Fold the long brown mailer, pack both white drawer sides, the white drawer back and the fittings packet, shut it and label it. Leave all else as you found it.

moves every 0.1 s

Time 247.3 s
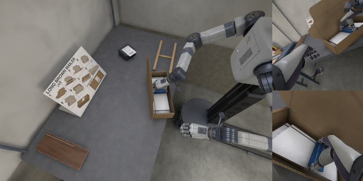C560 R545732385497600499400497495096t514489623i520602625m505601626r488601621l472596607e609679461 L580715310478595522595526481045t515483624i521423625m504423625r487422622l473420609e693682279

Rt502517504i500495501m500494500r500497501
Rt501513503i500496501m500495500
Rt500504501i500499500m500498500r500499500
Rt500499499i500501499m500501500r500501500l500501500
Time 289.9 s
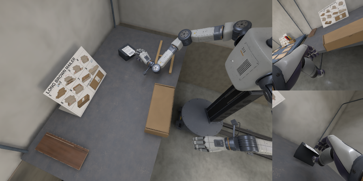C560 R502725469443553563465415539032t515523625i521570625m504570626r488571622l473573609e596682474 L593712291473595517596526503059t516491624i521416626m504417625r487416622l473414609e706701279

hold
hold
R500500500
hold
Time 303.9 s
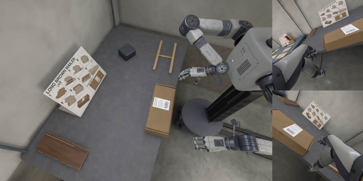C560 R592702390471596504406471517096t515490623i521604624m504605625r487605622l472603603e583636445 L593712292474595516597526503059t516491624i521416626m504417625r487416622l473414609e706701279

R528500522502499503500e504479482
R511500508
hold
hold
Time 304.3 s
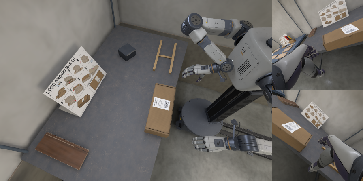C560 R597702394470595505406469516096t515490623i521604624m504605625r487605622l472603603e584631441 L593712291474595516597526503059t516491624i521416626m504417625r487416622l473414609e706701279

hold
R500500499
hold
hold
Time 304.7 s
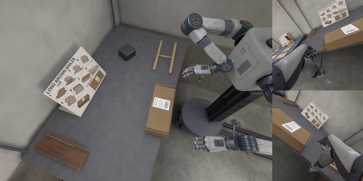C560 R597702393470595505406470516096t515490623i521604624m504605625r487605622l472603603e583631441 L593712291474595516597526503059t516491624i521416626m504417625r487416622l473414609e706701279

hold
hold
hold
hold
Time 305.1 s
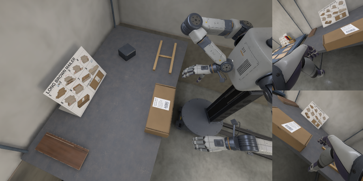C560 R597702393470595505406470516096t515490623i521604624m504605625r487605622l472603603e584631441 L593712291474595516597526503059t516491624i521416626m504417625r487416622l473414609e706701279

hold
hold
hold
hold
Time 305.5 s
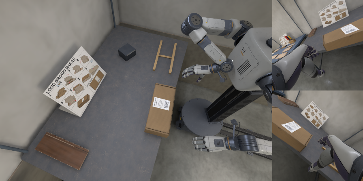C560 R597702393470595505406470516096t515490623i521604624m504605625r487605622l472603603e584631441 L593712291474595516597526503059t516491624i521416626m504417625r487416622l473414609e706701279

done
